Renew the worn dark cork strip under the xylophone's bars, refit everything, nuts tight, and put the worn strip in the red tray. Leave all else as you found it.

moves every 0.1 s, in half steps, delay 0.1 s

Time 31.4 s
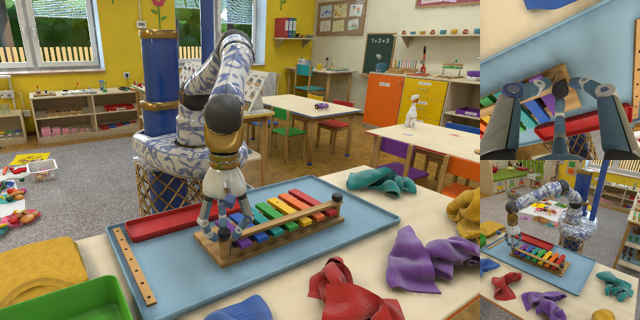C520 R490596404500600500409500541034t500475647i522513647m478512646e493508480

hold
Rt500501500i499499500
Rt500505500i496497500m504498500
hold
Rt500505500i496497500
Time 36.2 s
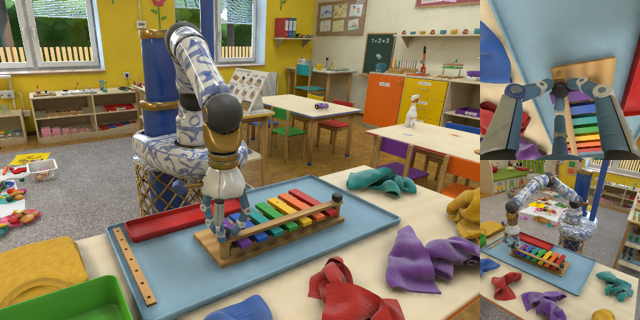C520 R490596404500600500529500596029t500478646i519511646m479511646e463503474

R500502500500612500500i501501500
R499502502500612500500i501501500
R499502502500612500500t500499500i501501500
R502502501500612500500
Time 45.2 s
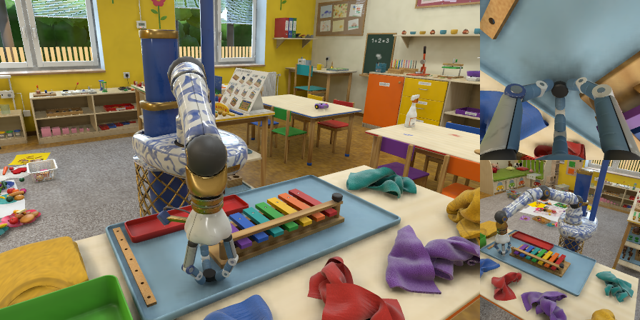C520 R483612390500600500567500575024t500480646i517510646m483510646e464524464

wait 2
Rt500503499i497498499m503498499
R499502502t500501500i499499500m501499500
Rt500499500i501500500m499500500
Rt500499500i501501500m499501500
Rt500498500i502501500m498501500
Rt500498500i502501500m498501500
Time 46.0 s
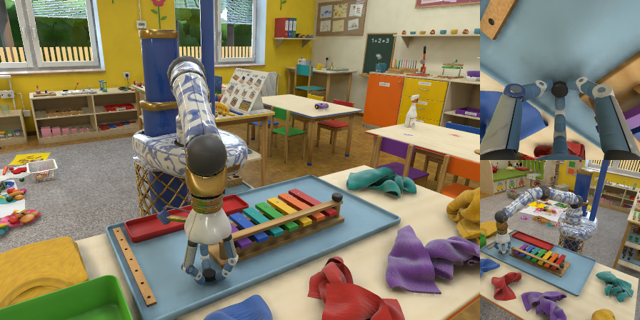C520 R483612390500600500567500575029t500477646i519511646m481511646e463524464

Rt500497500i502501500m498501500
Ri502501500m497502500
Rt500498500i502501500
Ri502501500
hold
R500498500
R500492500
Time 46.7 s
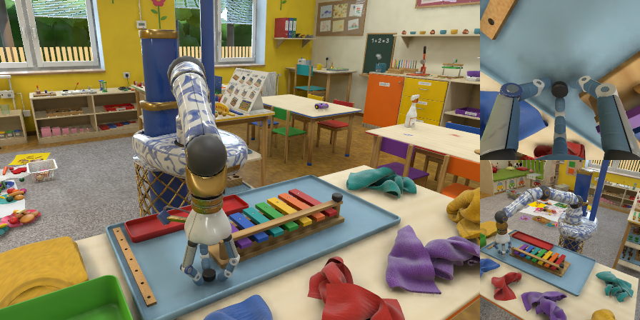C520 R483611390500600500567500575035t500474646i522513646m478513647e463524464

R500480500
R502470501500502500500
R505456503500518500500
R510442507500538500500
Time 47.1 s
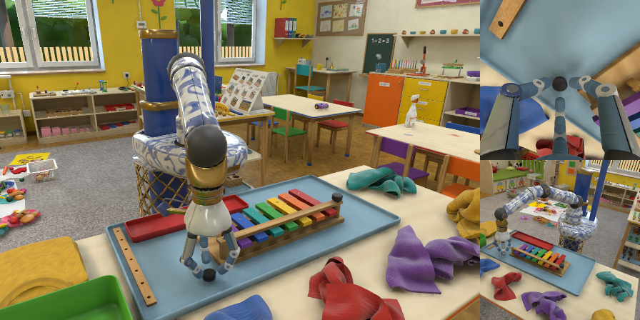C520 R484605390500600500570500571036t500474646i522513646m478513647e464520466

R518432514500560500500
R529428522500578500500
R545440534500588500500
R559456546500594500500
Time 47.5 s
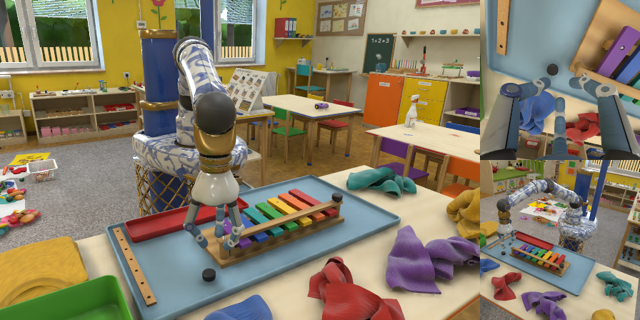C520 R490590395500600499597500525036t500474646i522513646m478513647e468509471

R567478553500598500500
R573492555501602498500
R575500556501606498500
R573502555503606499500
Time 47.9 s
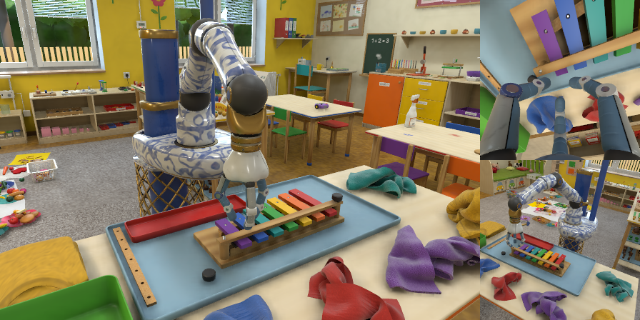C520 R505587407500600499588500452036t500474646i522513646m478513647e478500479

R573502555500608500500
R573502555500612500500
R575500556500612500500
R573502555501612498500
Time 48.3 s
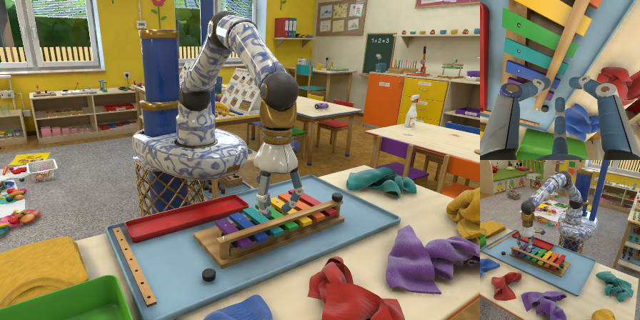C520 R521587419500600500525500403036t500474646i522513646m478513647e490496488

R573502555501612498500
R573502555500612500500
R573502555500612500500
R574502558500612500500
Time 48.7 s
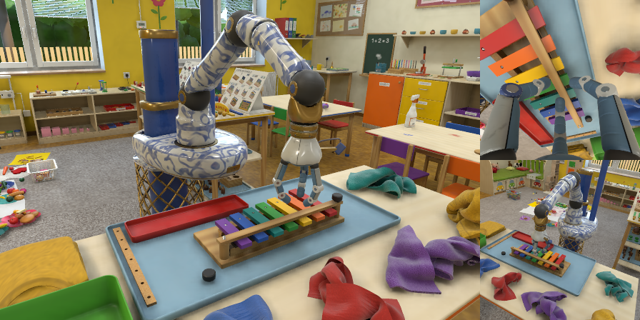C520 R536587431500600500446500416036t500474646i522513646m478513647e501495497

R572502557500610500500
R575502556498608499500
R569504554498604499500
R564506551500600500500
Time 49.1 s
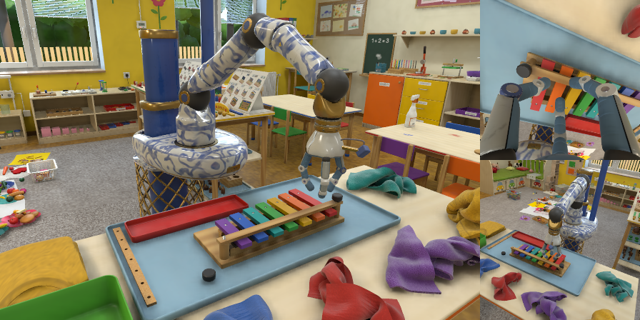C520 R552587443500600500402500480036t500474646i522513646m478513647e511497507

R553510541501596498500
R543514534499592497500
R528518524500588500500
R518518514500580500500
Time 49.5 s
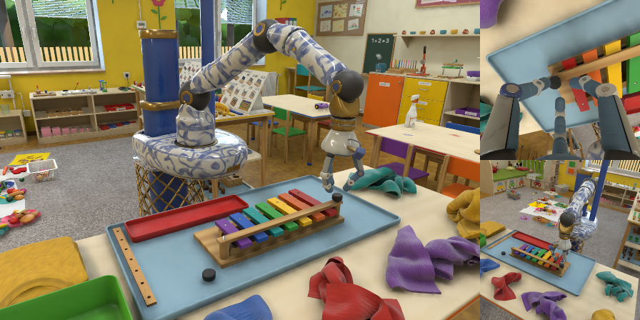C520 R561589450500600500411500546036t500474646i522513646m478513647e519501514

R509514505500552500500
R502506501
hold
hold
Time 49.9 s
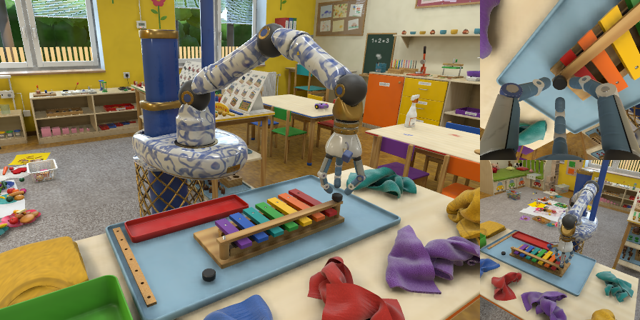C520 R562591451500600500424500565036t500474646i522513646m478513647e520503515

R500504500
R500508500
R498512499
R498514499
R499514502
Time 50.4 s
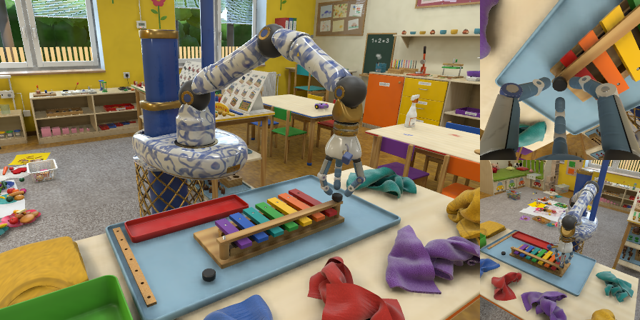C520 R562593451500600500424500565036t500474646i522513646m478513647e521503514

R499514502
R500514500
R500514500
R500514500
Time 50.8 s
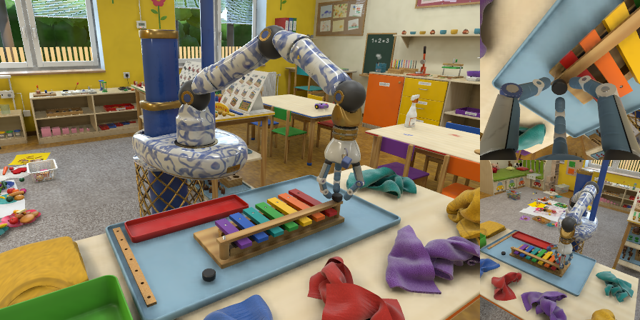C520 R562595451500600500424500565036t500474646i522513646m478513647e521504514

R500514500
R500510500
R500506500
hold
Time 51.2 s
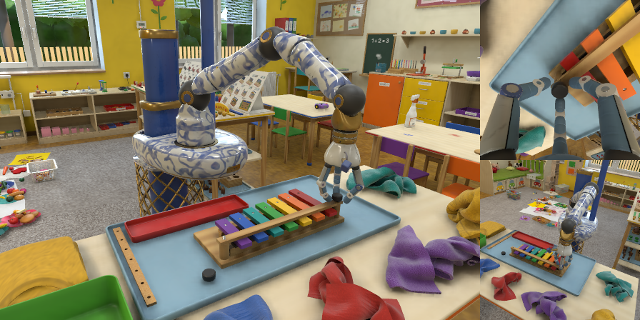C520 R562597451500600500424500565036t500474646i522513646m478513647e522505514

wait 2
Rt500504500i497498500m504497500
hold
Rt500504500i497498500m504497500
Rt500504500i496498500m504498500
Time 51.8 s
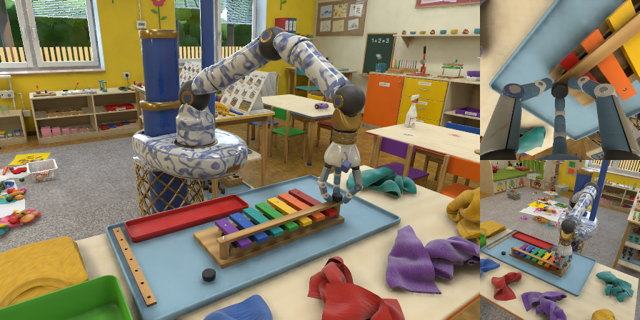C520 R562597451500600500424500565028t500478646i520511646m481511647e522505514

Rt500504501m504498500
Rt500499501i496498501m501500500
Rt500502499i497499499m505497498
Rt500506496i493496496m509494495
Rt500508496i492496495m511494494
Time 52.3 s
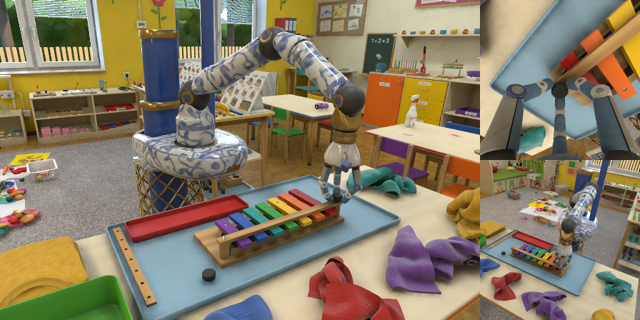C520 R562597451500600500424500565024t500480646i517510646m482510647e522505514

Rm510494495
R500500500500478500500
R500500500500436500500
R500502500500404500500
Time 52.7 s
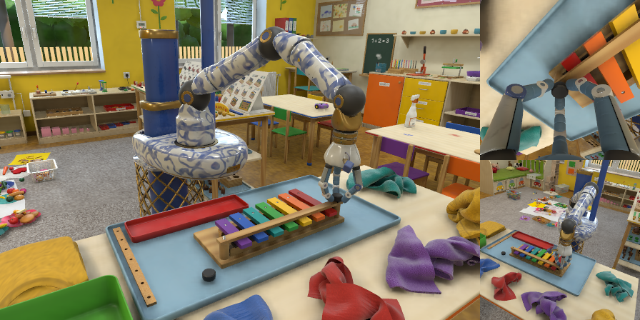C520 R562597451500600500412500548023t500480646i517510646m483510646e521504513

R500500500500394500500
R500500500500394500500t500508497i491494496m512493495
R500502500500394500500t500509496i490493495m513493494
R500500500500394500500t500510496i489493494m514492493
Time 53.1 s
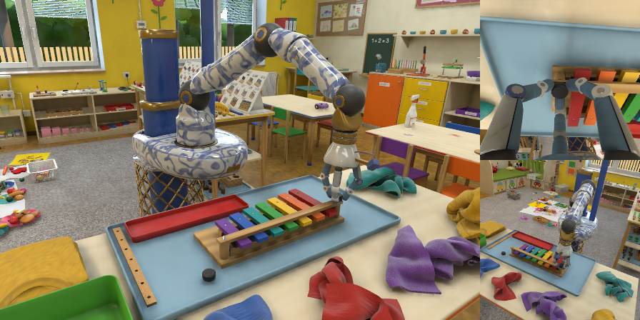C520 R562597451500600500404500471023t500480646i516510646m483510646e517502509

R500500500502394501500
R500502500502394501500
R499502502500394500500
R499502502500394500500
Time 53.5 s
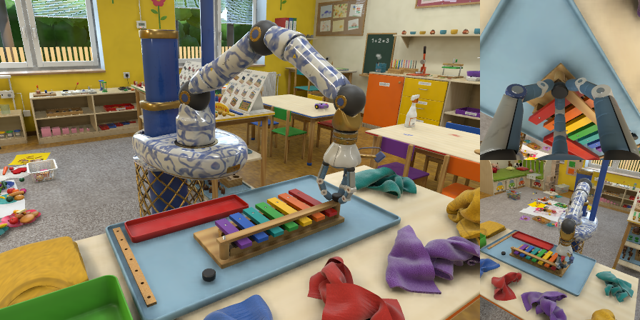C520 R562597451500600500453500412023t500481646i516510646m483510646e513500505

R499502502500394500500
R498500499502392501500
R498500499502394501500
R497502501500394500500
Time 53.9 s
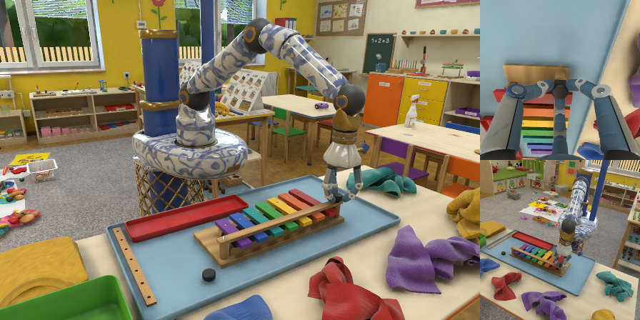C520 R562597451500600500529500404023t500481646i517510646m483510646e509500501

R499502502500394500500
R499502502502392501500
R498502499502394501500
R498502499500394500500
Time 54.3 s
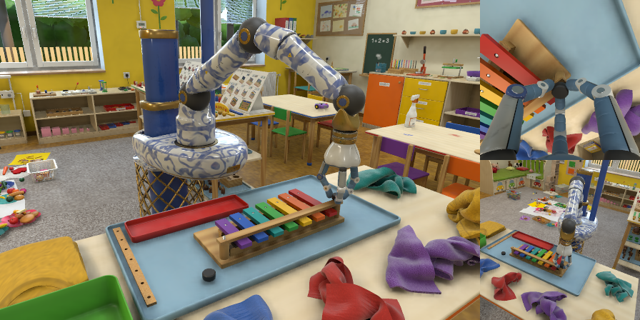C520 R562597451500600500588500453023t500481646i516510646m483510646e505500497

R498502499500394500500
R499502502500394500500
R500502500500394500500
R498502499502394501500t500509496i490492495m513491493
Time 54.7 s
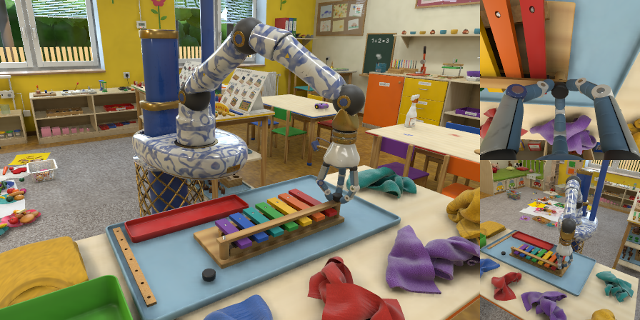C520 R562597451500600500595500530023t500481646i516510645m483510646e502500492

R498502499502394501500
R498502499500392500500
R497502501500392500500
R500502500500394500500
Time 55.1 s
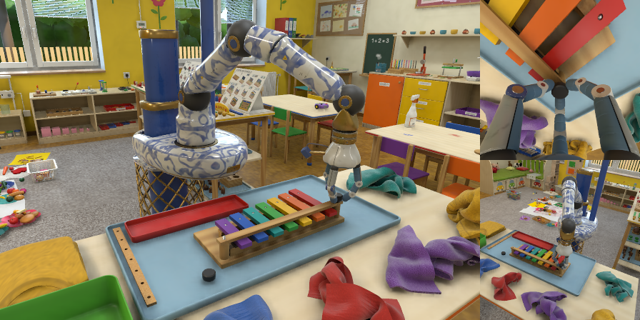C520 R562597451500600500546500589023t500481646i516509646m483509646e498502488

R500502500500396500500
R498502499500394500500
R500502500500392500500
R500502500500416500500
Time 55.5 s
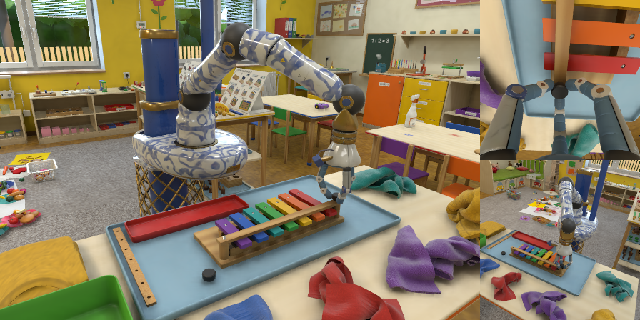C520 R562597451500600500469500595023t500480646i516509646m483509646e495504484

R500502500500460500500
Rt500508496i493494496m512493494
Rt500506497i495495497m509494495
hold
Rt500504499i497497499m505497498
R500502500500504500500t500501500i499500500m500500501
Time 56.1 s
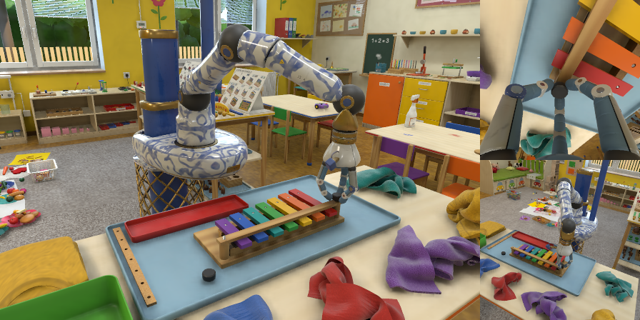C520 R562597451500600500453500588023t500480646i517509646m483509646e494505483

R500502500500516500500t500499500i500501500m499500500
R500502500500536500500t500499500i501501500m499501500
R500502500500562500500t500498499i502501499m498501499
R500502500500588500500t500497500i502501500
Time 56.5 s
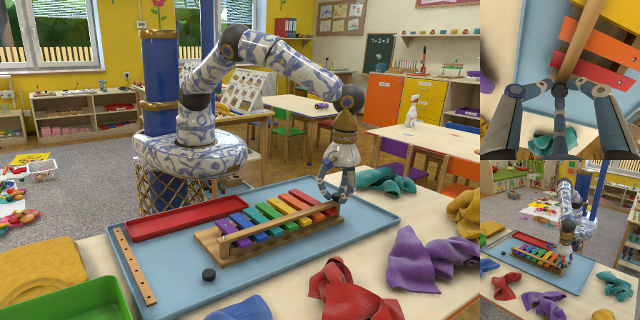C520 R562597451500600500471500596027t500478646i518510646m481511647e495504485

R498502499500606500500t500498500i502501500m498501500
R499502502500612500500m498501500
R499502502500612500500i502501500
R500500500500612500500t500499500m499501500
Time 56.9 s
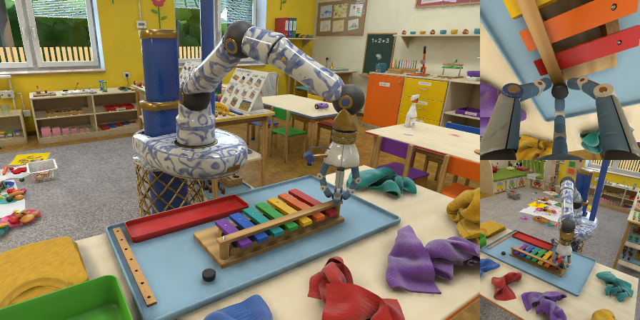C520 R562597451500600500546500589031t500476646i520511646m479512646e499502489

R500500500500612500500
R500502500500614500500
R500502500500612500500
R500500500500612500500
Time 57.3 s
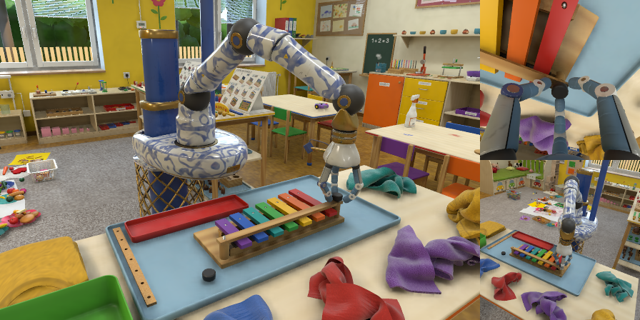C520 R562597451500600500597500525033t500475646i521512646m478512646e502500493

R500500500500612500500
R500502500500612500500
R500502500500612500500
R500502500500612500500
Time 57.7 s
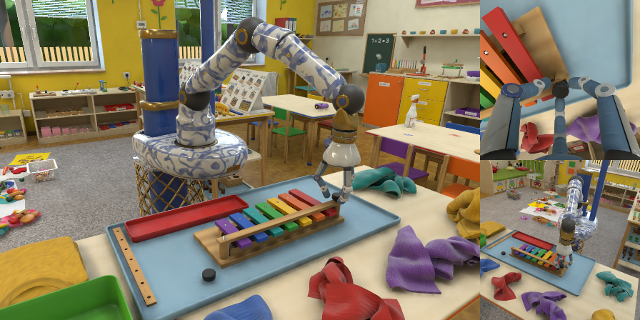C520 R562596451500600500584500445033t500475646i521512646m478512646e506499498

R500502500500612500500
R502502501500612500500
R500502500500612500500
R500502500500612500500
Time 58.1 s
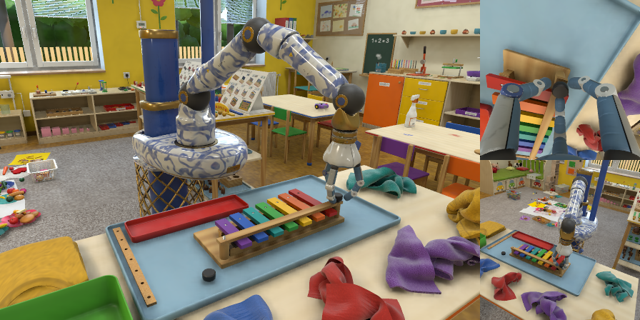C520 R562596451500600500516500401033t500475646i521512646m478512646e510500502

R500502500500614500500
R500502500500612500500
R498502499497612501500
R500502500497612501500
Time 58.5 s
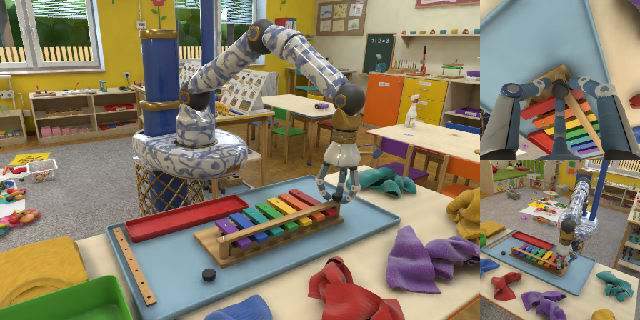C520 R562596451500600501437501422033t500475646i521512646m478512646e515501507

R500502500500612500500
R500502500501612498500
R500500500500588500500
R500500500500544500500
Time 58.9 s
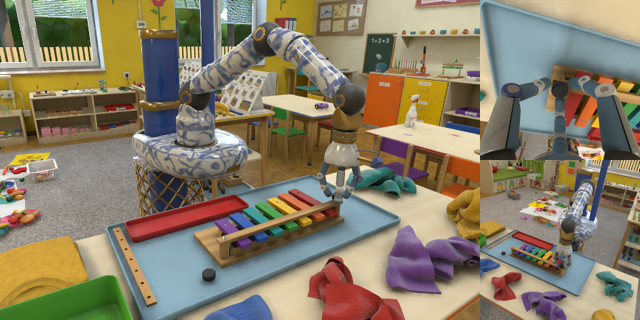C520 R562596451500600500400500492033t500475646i521512646m478512646e518503510

hold
hold
hold
Rt500504500i497499500m504498500
hold
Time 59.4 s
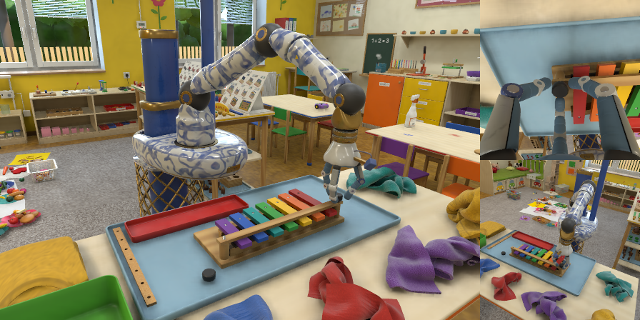C520 R562596451500600500400500503033t500475646i521512646m478512646e518503511

Rt500504500m504498500
Rt500504501i497498501m504498500
Ri497498501m501500500
Rt500501500i499499500m501499500
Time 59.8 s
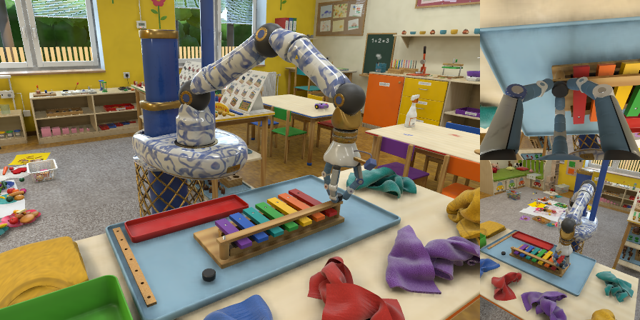C520 R562596451500600500400500503025t500480648i518510647m482511647e518503511

Rt500503498i496498498m505497498
Ri496498497m506496497
R500504500500476500500t500504498
R500504500500434500500
R500502500500404500500m505498498
